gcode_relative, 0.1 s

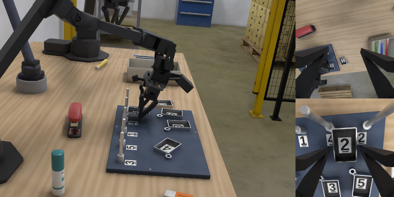R 402 -149 39, -25 -7 -97, -13 99 -4, 62. L 272 39 243, -5 -5 -100, 16 99 -6, 66. Camera 488 -1099 472, -7 92 -38, 99 11 8

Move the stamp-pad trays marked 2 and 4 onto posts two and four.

T1 G91 G1 X0.0 Y0.2 Z-3.7 A0.1 B0.1 C0.0 S62.0
